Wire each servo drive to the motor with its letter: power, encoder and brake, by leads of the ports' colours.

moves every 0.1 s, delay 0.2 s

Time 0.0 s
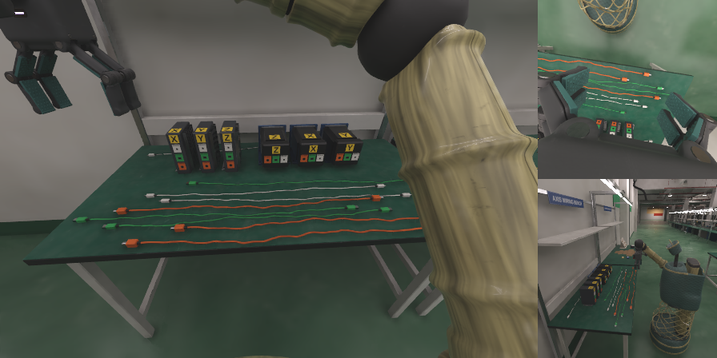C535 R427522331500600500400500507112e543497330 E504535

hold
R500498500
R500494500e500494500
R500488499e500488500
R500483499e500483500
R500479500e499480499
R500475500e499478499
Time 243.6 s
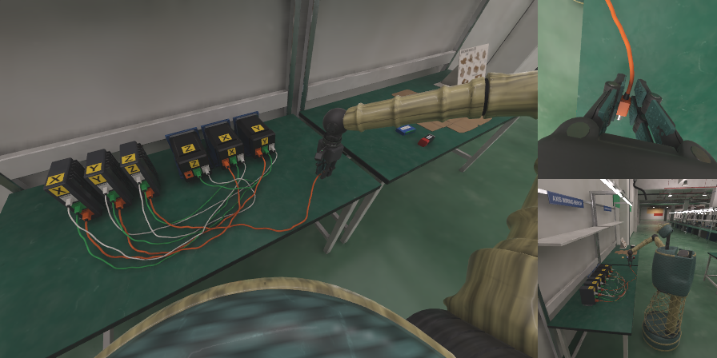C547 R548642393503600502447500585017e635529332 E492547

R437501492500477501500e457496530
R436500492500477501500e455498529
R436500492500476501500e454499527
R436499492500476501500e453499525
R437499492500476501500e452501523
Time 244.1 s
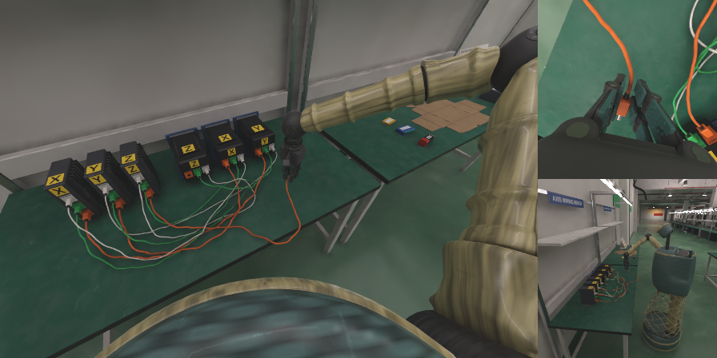C547 R512641389502600502416501554017e610526349 E492547

R437500492500477501500e452502521
R437500492500477501500e451505520
R438500492500476501500e451507518
R438500492501476501500e450508515
R437500492501477501500e449509513
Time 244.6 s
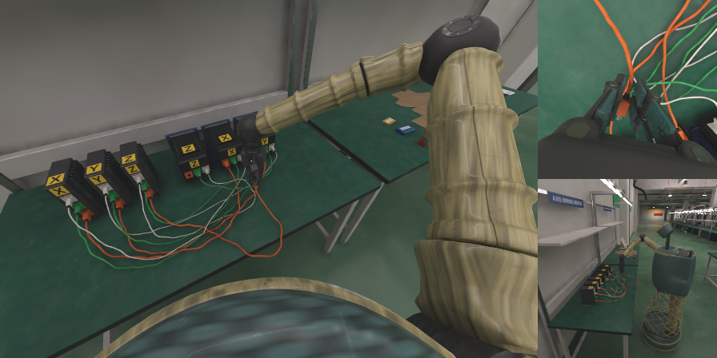C547 R478642384501600502401500512017e582528361 E492547

R437499492500477501500e448510511
R438499492500477500500e449511509
R438500493501478500500e449513507
R439501494500479501500e449515505
R443502496500485501500e452514502
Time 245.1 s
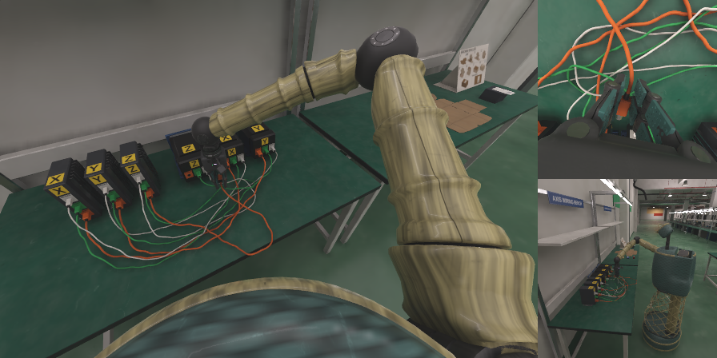C546 R443641380500600503405501468017e552534367 E492547

R450506500501492501500e456516501
R463512508501496501500
R478519515
R489521515
R495518512
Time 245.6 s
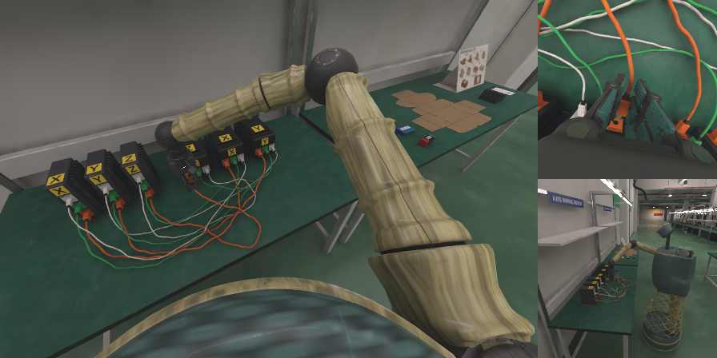C546 R419647382499600502412500453017e531543368 E492547

R498510509
R499503507
R499500505e500505501
R499500504
R500500503
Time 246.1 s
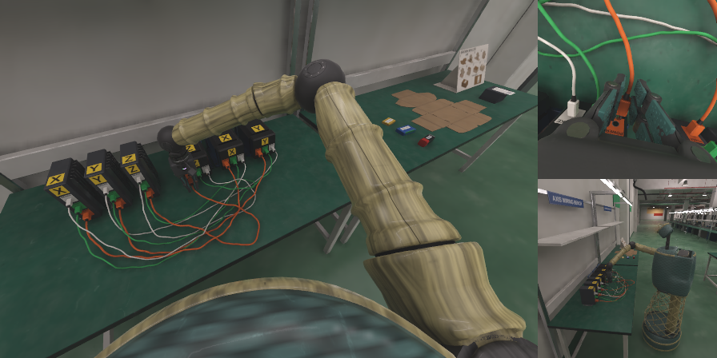C546 R417652386498600503412500453017e528547368 E492547

hold
R500499500
hold
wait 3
R499499502
R498499504
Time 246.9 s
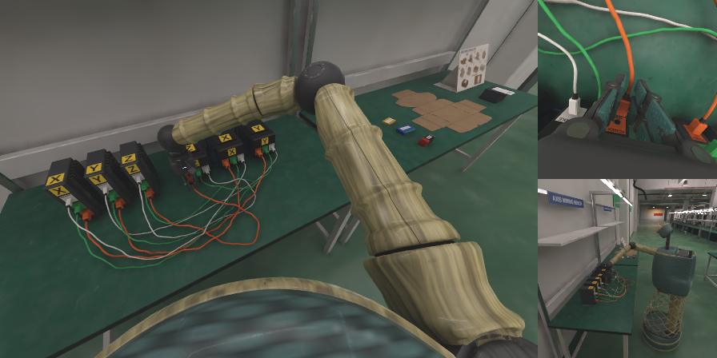C546 R417652387498600503412500453017e528548368 E492547

R498500504
R497500504
R497500505
R497500505
R497500504
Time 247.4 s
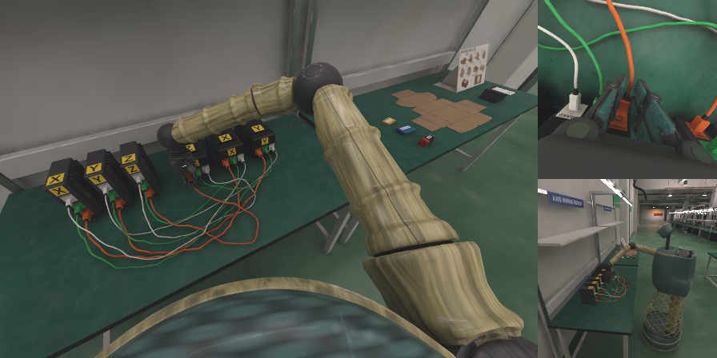C546 R416652389498600503412500453017e526548368 E492547

R497500505
R497500506
R496500506
R496500507
R495500508
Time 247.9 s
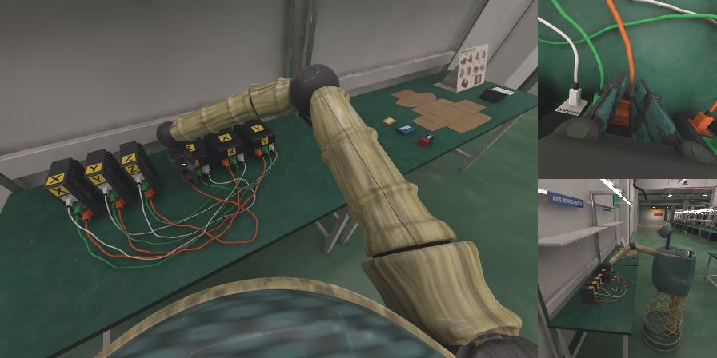C546 R414652391499600502412500453017e524549368 E492547

R495500508
R494500509
R493500512e498507501
R499501501500500500500e501499500
R499501501502500501500
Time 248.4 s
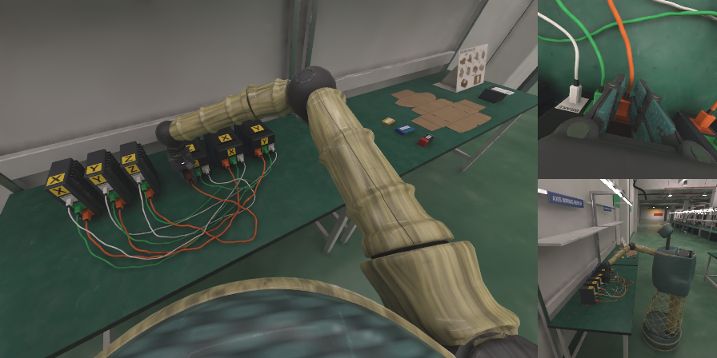C546 R413652393500600501412500453018e523551369 E492547

hold
hold
hold
R498500501500500501500
R499500501501500501500
R499500500
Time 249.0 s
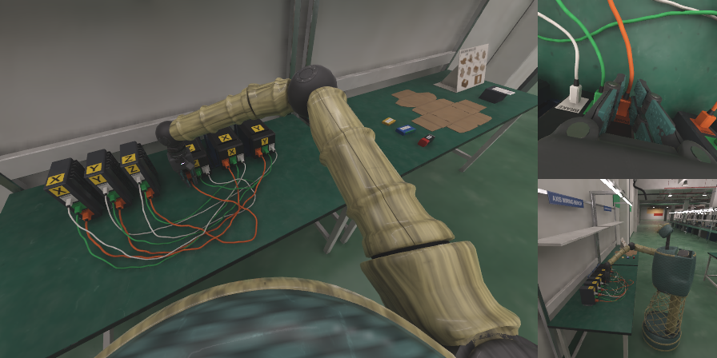C546 R414652392500600502412501453017e524549368 E492547

R500500499501500501500
hold
hold
R500499499500500500510
hold
